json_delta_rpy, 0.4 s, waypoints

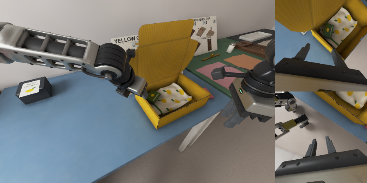R 323 -260 152, -1 0 -100, 96 -29 -1, 30. L 437 26 140, 45 -23 -86, -47 -88 -1, 72. Base. Head 3 43. Camera 123 4 438, 73 4 -68, 5 -100 0

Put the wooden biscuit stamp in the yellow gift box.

{"right": {"position": {"x": 0.1, "y": 0.1, "z": 0.1}, "rotation": {"roll": -0.1, "pitch": 0.0, "yaw": 0.0}}, "left": {"position": {"x": -3.8, "y": 101.7, "z": 3.2}, "rotation": {"roll": -2.9, "pitch": -5.4, "yaw": 3.0}}, "base": {"forward": -0.1, "left": 0.0, "turn_left": 0.0}, "head": {"pan": -0.1, "tilt": 0.0}}
